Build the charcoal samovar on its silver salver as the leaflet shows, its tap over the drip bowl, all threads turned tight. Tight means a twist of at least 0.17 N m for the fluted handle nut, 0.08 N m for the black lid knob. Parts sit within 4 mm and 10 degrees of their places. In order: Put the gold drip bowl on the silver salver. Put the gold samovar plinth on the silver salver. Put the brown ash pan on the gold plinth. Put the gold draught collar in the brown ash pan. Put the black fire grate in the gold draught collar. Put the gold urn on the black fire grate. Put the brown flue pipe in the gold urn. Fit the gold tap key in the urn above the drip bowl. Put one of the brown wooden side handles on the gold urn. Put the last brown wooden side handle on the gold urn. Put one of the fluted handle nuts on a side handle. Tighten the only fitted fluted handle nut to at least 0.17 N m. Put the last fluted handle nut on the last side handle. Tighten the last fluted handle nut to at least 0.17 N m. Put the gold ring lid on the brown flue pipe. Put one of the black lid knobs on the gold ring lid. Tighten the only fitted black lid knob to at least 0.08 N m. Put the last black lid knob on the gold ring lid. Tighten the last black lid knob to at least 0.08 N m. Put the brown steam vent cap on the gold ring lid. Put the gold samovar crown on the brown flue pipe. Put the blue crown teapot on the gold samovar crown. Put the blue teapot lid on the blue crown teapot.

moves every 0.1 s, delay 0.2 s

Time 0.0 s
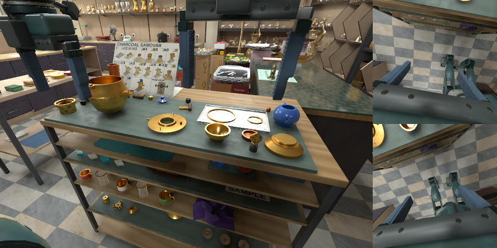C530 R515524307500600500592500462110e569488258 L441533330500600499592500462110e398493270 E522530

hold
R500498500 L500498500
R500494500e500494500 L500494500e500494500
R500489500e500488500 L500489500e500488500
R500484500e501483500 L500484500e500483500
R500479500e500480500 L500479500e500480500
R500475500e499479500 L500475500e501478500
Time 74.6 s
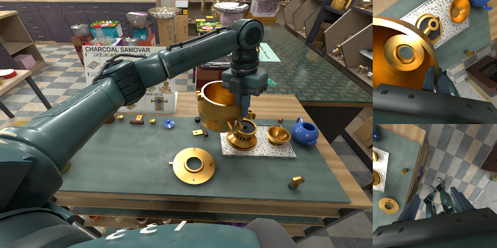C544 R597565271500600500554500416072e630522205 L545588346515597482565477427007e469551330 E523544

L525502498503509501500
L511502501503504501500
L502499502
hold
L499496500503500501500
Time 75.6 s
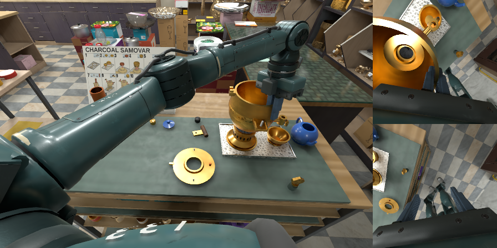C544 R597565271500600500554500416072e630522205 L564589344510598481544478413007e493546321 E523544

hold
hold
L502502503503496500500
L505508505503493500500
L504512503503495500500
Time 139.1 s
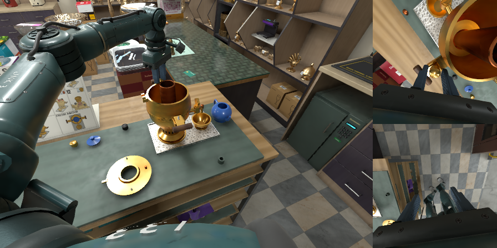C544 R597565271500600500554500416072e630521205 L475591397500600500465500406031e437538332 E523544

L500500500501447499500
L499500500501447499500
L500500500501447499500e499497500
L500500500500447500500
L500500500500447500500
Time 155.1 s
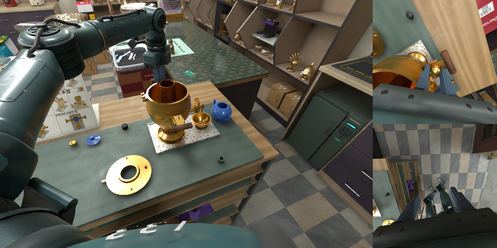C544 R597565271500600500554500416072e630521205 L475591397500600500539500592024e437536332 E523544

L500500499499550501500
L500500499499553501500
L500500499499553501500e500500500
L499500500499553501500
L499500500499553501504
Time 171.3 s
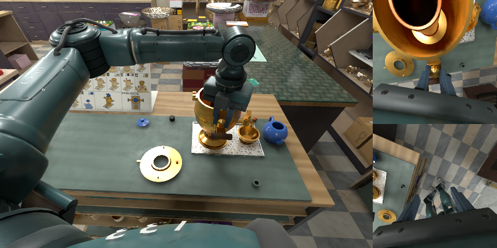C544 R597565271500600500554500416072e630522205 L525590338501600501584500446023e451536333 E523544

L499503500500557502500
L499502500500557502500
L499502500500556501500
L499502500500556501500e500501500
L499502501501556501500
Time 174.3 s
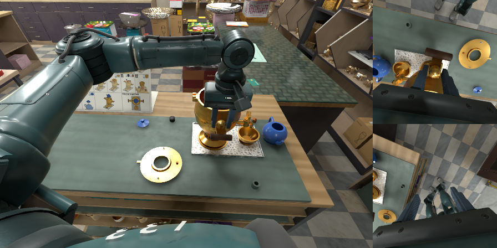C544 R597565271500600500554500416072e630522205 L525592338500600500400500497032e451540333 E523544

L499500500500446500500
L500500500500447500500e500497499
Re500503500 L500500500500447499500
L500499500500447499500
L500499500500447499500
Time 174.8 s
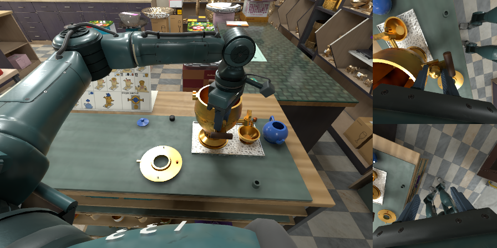C544 R597564271500600500554500416072e630521205 L525590338500600500451500413032e451537333 E523544

L500501500500447500500
L500500500500446500500
L500500500500446499500
L500500500500447499500e501497500
L500500500500447500500
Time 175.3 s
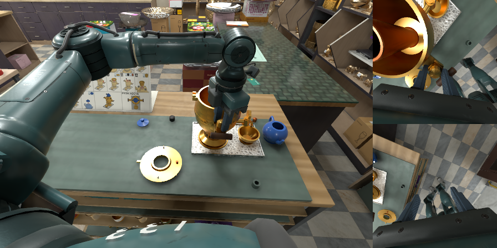C544 R597565271500600500554500416072e630522205 L525590338500600500548500413032e451537333 E523544

L500500500500446500500
L500501500500447499500e500498500
L500500500501447499500
L500500500501447499500e499495499
L500500500500447499500
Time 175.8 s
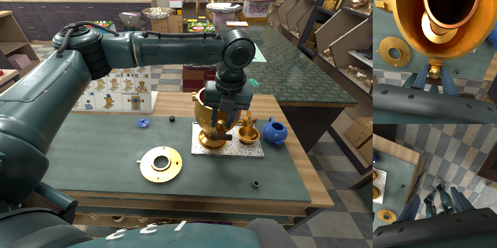C544 R597565271500600500554500416072e630523205 L525591338500600500600500495032e451537333 E523544

L500499500500448499500
L500499500500453499500
L500500500500461500500
L500500500500477500500e500497500
hold
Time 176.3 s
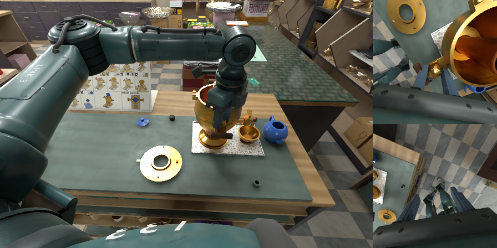C544 R597564271500600500554500416072e630522205 L525590338500600500562500578032e451534333 E523544

hold
hold
L500500500500500500489
hold
hold
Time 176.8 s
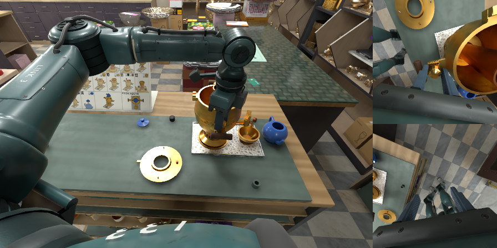C544 R597565271500600500554500416072e630522205 L525591338500600500551500586032e451535333 E523544

hold
L500500500500503500500
L500500500500517500496
L500500500500533500500
L500500500500545501500
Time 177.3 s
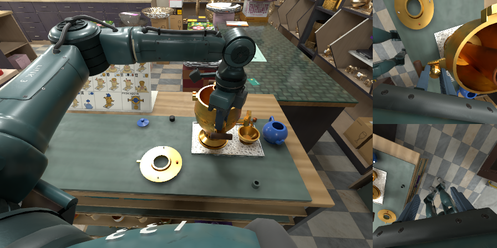C544 R597565271500600500554500416072e630522205 L525591338500600500556500583023e451535333 E523544

L500500500500551501500e500500500
L500500500500553501500
L500500500500553501500
L500500500499553501500
L500500500500554501500e500501500
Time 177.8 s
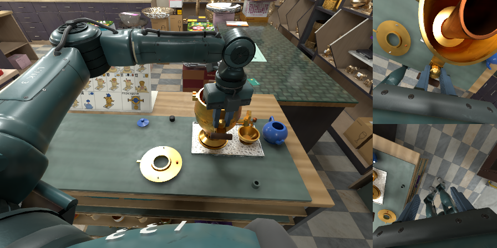C544 R597565271500600500554500416072e630522205 L525591338500600500600500508023e451536333 E523544

L500500500500553501500
L499500500500553501500
L500500500500554501500e500500500
L500500500500554501500
L500500500500553501500
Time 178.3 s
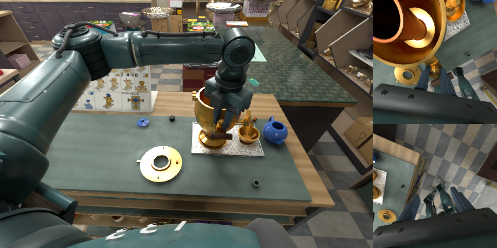C544 R597565271500600500554500416072e630522205 L525591338500600500559500419023e451537333 E523544

L500500500500553501500
L500500500500553501500e500501500
L500500500500553500500
L500500500500554500500
L500500500500554501500e501500500
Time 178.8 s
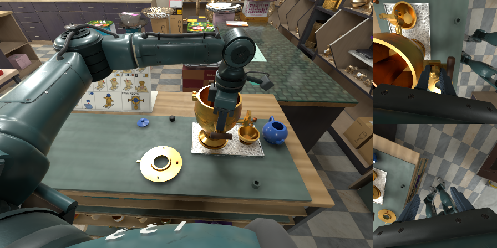C544 R597565271500600500554500416072e630522205 L525591338500600500463500407023e451538333 E523544

L500500500500553501500
L500500500500553501500
L500500500500553501500e500500500
L500500500500554501500
L500500500500553501500
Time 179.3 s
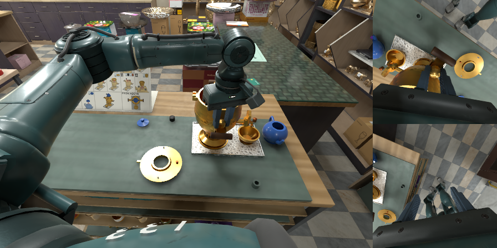C544 R597565271500600500554500416072e630522205 L525591338500600500401500483023e451539333 E523544

L500500500500553501500
L500500500500553501500e501500500
L500500500500553501500
L500500500500548501500
L500500500500539501500e501500500
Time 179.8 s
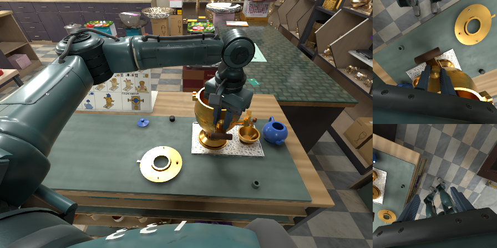C544 R597565271500600500554500416072e631522205 L525591338500600500434500575023e451540333 E523544

L500500500500522500500
L500500500500507500500
L500500500500501500500
hold
L500500500500497500510
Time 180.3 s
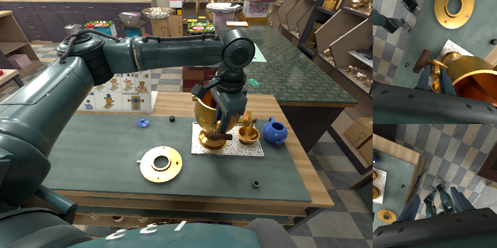C544 R597565271500600500554500416072e631522205 L525591338500600500475500597023e451541333 E523544

L500500500500483500509
L500500500500467500500e501498500
L500500500500455499500
L500500500501450499500
L500501500500448500500e500497499
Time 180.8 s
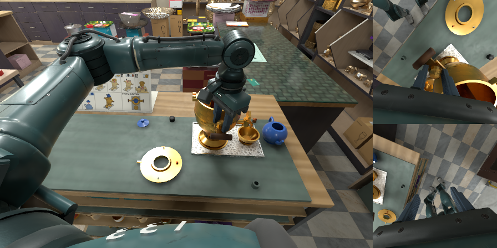C544 R597565271500600500554500416072e631523205 L525592338500600499444500583032e451541333 E523544

Re500503500 L500500500500446499500
L500499500500447499500
L500499500500447499500
L499502500500447500500
L500500500500446500500
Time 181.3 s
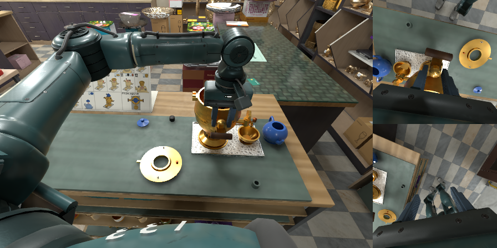C544 R597565271500600500554500416072e631522205 L525591338501600500400501497032e451538333 E523544

L501500500500447500500
L500500500500447499500e501498500
L500500500500446499500
L500499500500446499500
L500500500500447500500e501498500
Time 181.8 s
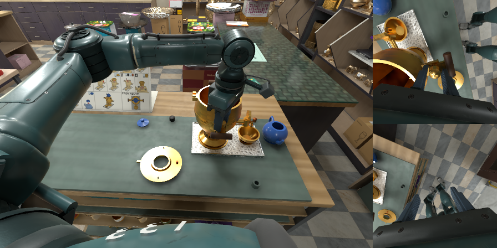C544 R597565271500600500554500416072e630522205 L525591338500600500450500413032e451539333 E523544

L500500500500447500500
L500500500500447499500e501497500
L500501500500447499500
L499500500500447499500
L499500500500447500500e499495499
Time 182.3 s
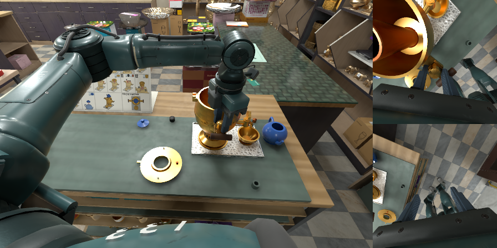C544 R597566271500600500554500416072e631523205 L525592338500600500548500412032e451539333 E523544

L500500500500446500500
L501499500500447499500
L500499500501447499500
L499501500500446500500
L500501500500446499500e500496500
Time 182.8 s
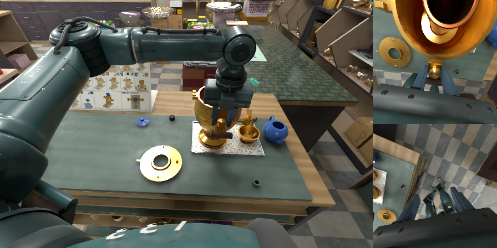C544 R597564271500600500554500416072e630522205 L525590338500600500600500495032e451535333 E523544

L501500500500448499500
L500499500500453499500
L500500500500461500500
L500500500500477500500
hold
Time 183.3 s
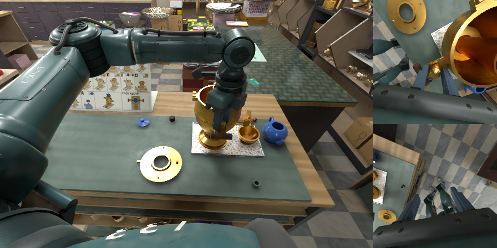C544 R597565271500600500554500416072e631522205 L525591338500600500562500579032e451535333 E523544

hold
hold
L500500501500500500489
hold
L500500500
hold
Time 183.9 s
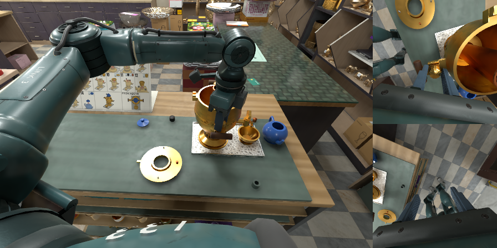C544 R597565271500600500554500416072e631522205 L525591338500600499551501586031e451536333 E523544

L500500500500510500500
L500500500500526500497e501499500
L500500500500539500500
L500500500500548501500
L500500500500552501500e500501500
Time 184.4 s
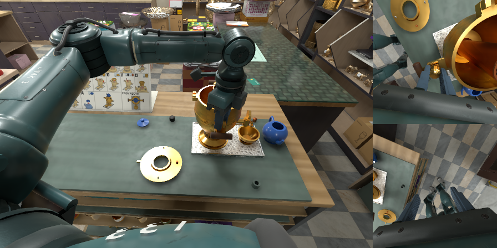C544 R597565271500600500554500416072e631522205 L525591338500600499566501575023e451535333 E523544

L500500500500553501500
L500500500500554501500
L500500500500553501500e500501500
L499500500500553501500
L499500500500553501500
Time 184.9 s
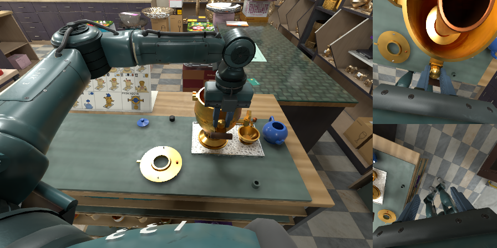C544 R597565271500600500554500416072e630522205 L525591338500600500599500487023e451537333 E523544

L499500500500553501500e500500500
L500500500500554501500
L500500500500554501500
L500500500500554501500
L500500500500553501500e501499500
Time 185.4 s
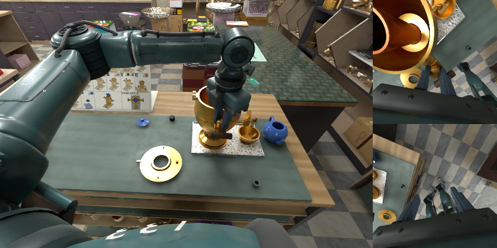C544 R597564271500600500554500416072e630522205 L525590338501600500542500409023e450537333 E523544

L500500500501553501500
L500500500501553501500
L500500500500554501500
L500500500500554501500
L500500501500553501500e501500500
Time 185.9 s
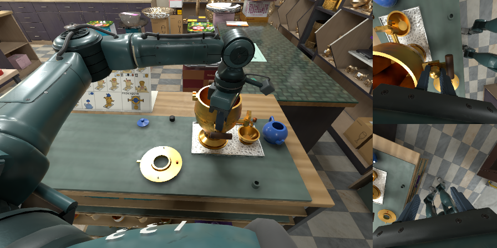C544 R597565271500600500554500416072e631522205 L525591338500600500445500417023e451539333 E523544

L500500501500553501500
L500500501500553500500
L500500500500553500500e500499500
L500501500500554501500
L500500501500554501500
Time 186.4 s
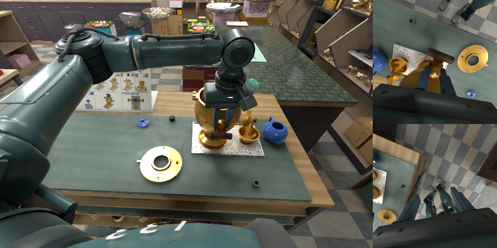C544 R597565271500600500554500416072e631522205 L525591338500600500400500504023e451540334 E523544

L500500501500553501500
L500500500500549501500e502500500
L501500500500544500500
L501500500500532500500
L500500500500514500500
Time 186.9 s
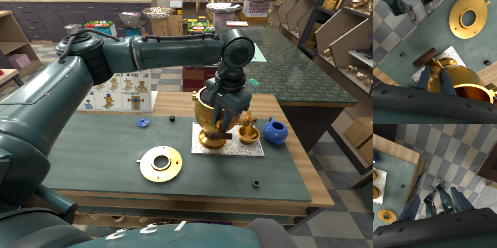C544 R597565271500600500554500416072e631522205 L525591338500600499449500586023e451540333 E523544

hold
hold
L500500500500483500509
L500500500500465500500e501497500
L500500500500454500500
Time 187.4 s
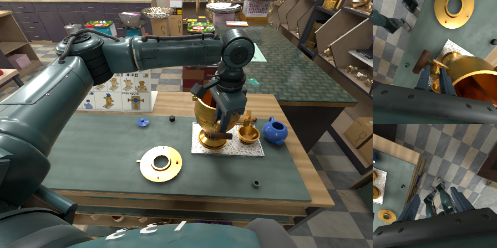C544 R597565271500600500554500416072e631522205 L525591338500600499475501597023e451541333 E523544

L500500500501449499500
L500501500501447499500e501499500
L500500500500446499500
L500500500500446499500e501498500
L500500500500447500500
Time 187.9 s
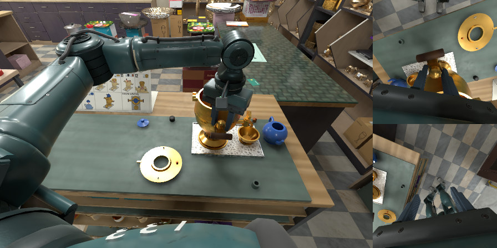C544 R597565271500600500554500416072e631523205 L525592338500600500411500545032e451540333 E523544

L500500500500447500500e502498500
L500500500500446499500
L500500500500446499500e500498500
L500500500500446499500
L500500500500447499500e501498500
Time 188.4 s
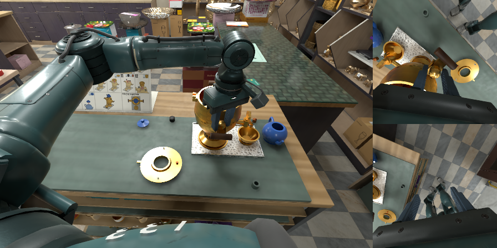C544 R597565271500600500554500416072e631523205 L525592338500600500415500447032e451540333 E523544

L500500500500447499500
L500500500500447499500e500496499
Re499502500 L500500500500446500500
L500499500500446500500
L500499500500447499500
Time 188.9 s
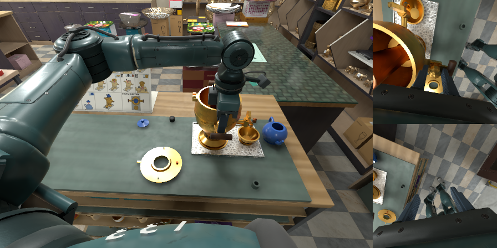C544 R597564271500600500554500416072e631522205 L525591338500600500501500400032e451537333 E523544

L499502500500447499500
L500500501500446499500
L500500500500446499500
L500500500500448499500e501497500
L500500500500452500500
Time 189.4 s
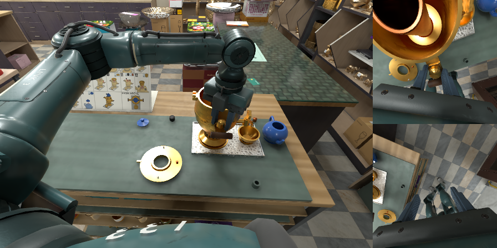C544 R597564271500600500554500416072e630522205 L525591338500600500586500449032e451537333 E523544

L500500500500461500500
L500500500500478500500
L500500500500493500500
hold
hold
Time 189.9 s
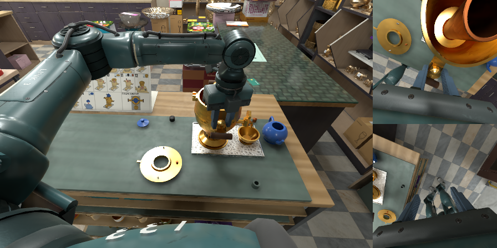C544 R597565271500600500554500416072e630522205 L525591338499600500597501523032e451537333 E523544

L500500500500500500495
hold
L500500500500500500495
hold
L500500500500500500495
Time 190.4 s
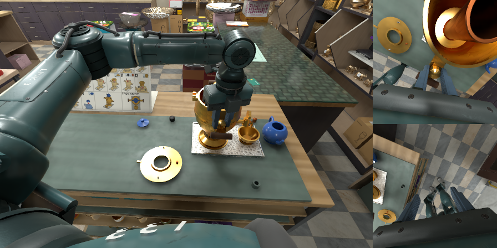C544 R597565271500600500554500416072e630522205 L525591338499600500597501524024e451537333 E523544

hold
L500500500500500500495
hold
L500500500500509500500
L500500500500526500500e500499500
L500500500500540500500
L500500500500549500500
L500500500500553501500e501501500
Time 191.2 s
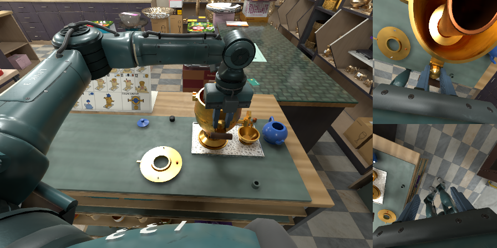C544 R597565271500600500554500416072e630522205 L525592338500600500600500498023e451537333 E523544

L500500500500553501500
L500500500500554501500
L501500500500554501500e501501500
L501500500500554501500
L501500500500554501500
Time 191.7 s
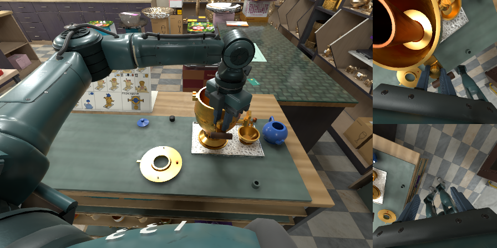C544 R597565271500600500554500416072e630522205 L525591338500600500552500414023e451538333 E523544

L501500500500548501500e501500500
L501500500500539500500
L501500500500533500504
L500500500500530500500
L500500500500529500500
